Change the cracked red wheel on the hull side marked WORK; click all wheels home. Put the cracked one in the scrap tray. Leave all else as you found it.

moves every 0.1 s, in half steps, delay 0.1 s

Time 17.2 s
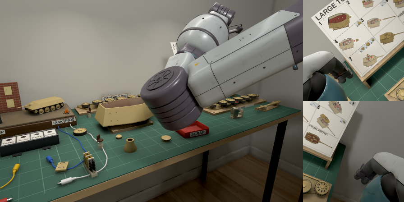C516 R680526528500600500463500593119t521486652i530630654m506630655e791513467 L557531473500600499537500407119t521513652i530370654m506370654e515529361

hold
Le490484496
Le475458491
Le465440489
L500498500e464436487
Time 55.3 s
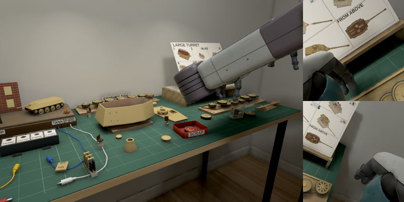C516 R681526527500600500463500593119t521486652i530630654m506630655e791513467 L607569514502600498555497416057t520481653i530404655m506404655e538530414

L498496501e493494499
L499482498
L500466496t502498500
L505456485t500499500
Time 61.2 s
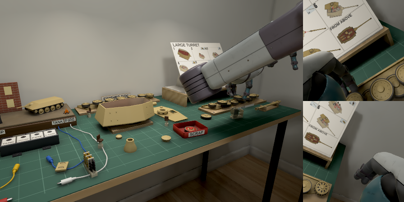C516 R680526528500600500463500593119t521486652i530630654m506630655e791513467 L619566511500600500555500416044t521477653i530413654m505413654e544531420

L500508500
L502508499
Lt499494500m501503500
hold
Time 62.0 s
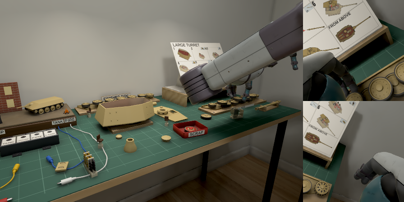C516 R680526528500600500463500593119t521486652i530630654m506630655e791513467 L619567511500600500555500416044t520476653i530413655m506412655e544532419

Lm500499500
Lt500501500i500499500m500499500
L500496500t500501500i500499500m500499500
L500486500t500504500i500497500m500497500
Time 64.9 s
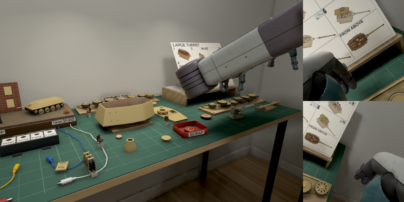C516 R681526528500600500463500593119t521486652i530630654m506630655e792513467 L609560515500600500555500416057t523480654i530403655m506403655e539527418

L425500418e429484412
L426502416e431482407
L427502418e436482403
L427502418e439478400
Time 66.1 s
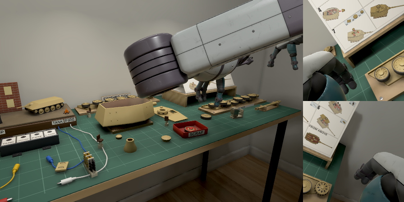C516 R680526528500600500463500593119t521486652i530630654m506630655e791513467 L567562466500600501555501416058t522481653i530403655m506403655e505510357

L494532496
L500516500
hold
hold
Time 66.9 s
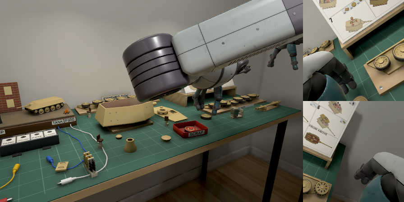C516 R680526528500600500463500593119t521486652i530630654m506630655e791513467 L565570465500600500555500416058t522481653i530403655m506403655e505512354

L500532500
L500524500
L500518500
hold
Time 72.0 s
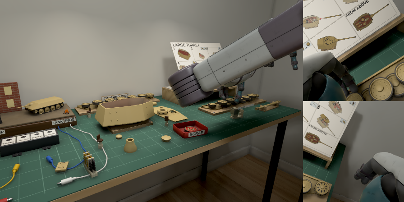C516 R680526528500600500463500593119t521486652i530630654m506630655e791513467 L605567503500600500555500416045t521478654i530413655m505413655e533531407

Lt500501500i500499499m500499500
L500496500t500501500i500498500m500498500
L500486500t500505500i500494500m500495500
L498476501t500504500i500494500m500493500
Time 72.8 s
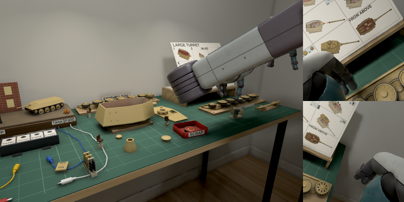C516 R680526528500600500463500593119t521486652i530630654m506630655e791513467 L604563505500600500555500416056t521481654i530405654m505405655e532528409

L478508526
L490514513
L497522503
L498528501t500498499
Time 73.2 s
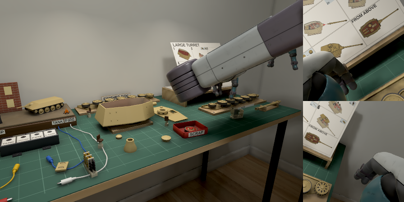C516 R680526528500600500463500593119t521486652i530630654m506630655e791513467 L600564510500600500555500416056t521481654i530405654m505404655e532528409

L498536501
L498544501t501497500e501510491
Lt502497501
L496540500t503496501
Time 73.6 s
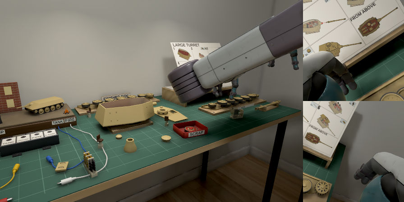C516 R681526527500600500463500593119t521486652i530630654m506630655e792513467 L600565510501600499555498416056t519481652i530405654m505404655e532528409

hold
Lt504496502
L496536502t504499502i500497500m500497499
L496524502t504504502i500493500m500494499
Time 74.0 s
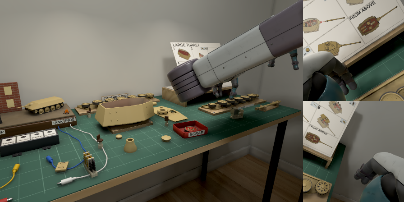C516 R681526527500600500463500593119t521486652i530630654m506630655e791513467 L600565510502600498555497416056t520480652i530405654m505404655e532528409

L496510502t505509502i500490500m500491500
L498496501t505514501i500490500m500490500
L499482498t504515501i500493500
L501466497t503513500
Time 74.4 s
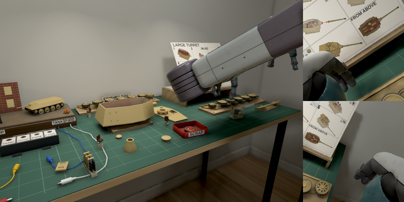C516 R680526528500600500463500593119t521486652i530630654m506630655e791513467 L599565510501600498555498416070t522485654i530395655m505395655e532528409

L502450495t499504499e494478511
L512432482t497498499e494472516
L521422467t497496499e496474517
L535432449e502486514
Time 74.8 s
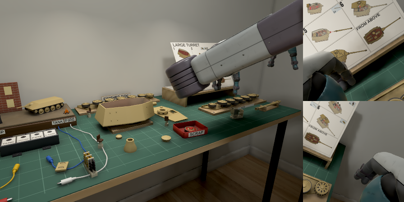C516 R680526528500600500463500593119t521486652i530630654m506630655e791513467 L600555509500600500555500416083t524495654i530392655m505392654e531524411

L543454437e504498509
L537474443e507504506
L525486461t499500500e507502506
L514496481
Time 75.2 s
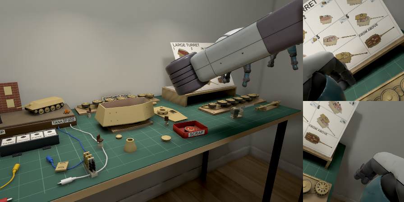C516 R680526528500600500463500593119t521486652i530630654m506630655e791513467 L607544498500600501555501416081t522493653i530392655m505392654e531523413

hold
L500500500
hold
hold
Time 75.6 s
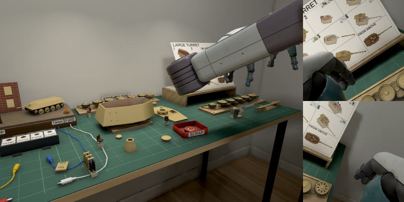C516 R680526528500600500463500593119t521486652i530630654m506630655e791513467 L609543495500600500555500416081t521493653i530392655m505392654e532523413

hold
hold
hold
hold
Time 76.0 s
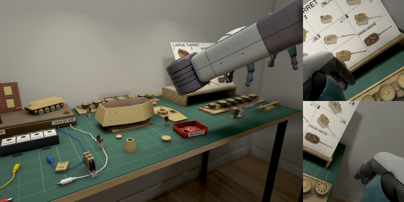C516 R680526528500600500463500593119t521486652i530630654m506630655e791513467 L609543495500600500555500416081t521493653i530392655m505392654e532523413

hold
hold
hold
hold
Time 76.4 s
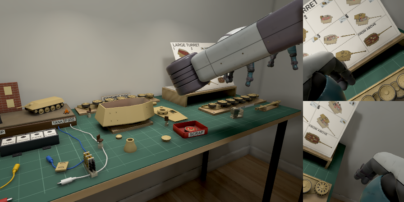C516 R680526528500600500463500593119t521486652i530630654m506630655e791513467 L609543495500600500555500416081t521493653i530392655m505392654e532523413

done
